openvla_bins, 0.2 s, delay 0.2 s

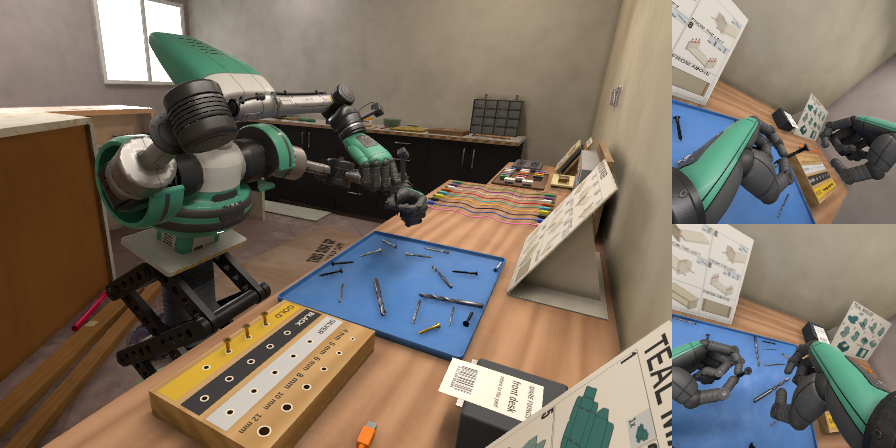R 94 -61 885, 9 93 35, 60 23 -77, 12, tips 17 28 106, 18 66 107, 7 44 74, -10 40 66, -22 39 60. L 136 -32 936, -64 32 -70, -77 -23 60, 0, tips 18 -38 106, 19 -54 108, 6 -44 64, -10 -42 57, -21 -41 52. Base. Camera 426, 4 -95 -32

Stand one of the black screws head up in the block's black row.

135 129 137 124 128 129 33 128 128 128 128 128 128 128 128 128 128 128 128 128 128 128 128 128 128 128 128 128 1 128 128 128 128 128 128 128 128 128 128 128 128 128 128 128 128 128 128
